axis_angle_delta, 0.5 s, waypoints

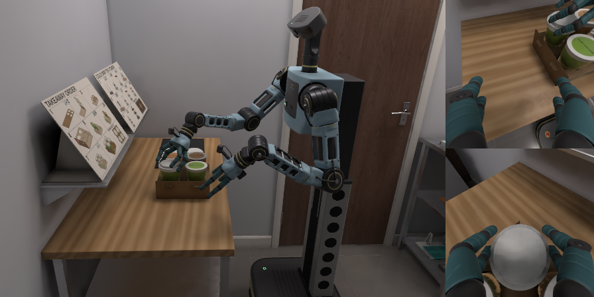R 627 98 139, 50 50 -71, 71 -71 1, 69, tips 18 -43 131, 19 43 131, -19 53 130, -19 -53 130. L 448 292 150, 67 -24 -71, -34 -94 0, 112, tips 19 66 131, 19 -66 131, -19 -66 131, -19 66 131. Base. Camera 488 1390 717, -6 -93 -37, -100 6 2

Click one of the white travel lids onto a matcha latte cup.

right position: 0.0 -0.1 0.0; rotation: 0.22 0.96 -0.18 0.2; gripper: 11.2; thumb: 0.0 -2.3 0.0; index: 0.0 2.3 0.0; middle: 0.0 -2.2 0.9; ring: 0.0 2.1 0.9
left position: 0.1 0.0 0.0; rotation: 0.13 0.99 0.02 0.1; thumb: 0.0 0.0 0.0; index: 0.0 0.0 0.0; middle: 0.0 0.0 -0.1; ring: 0.0 0.0 -0.1
base: 0.0 0.0 0.0
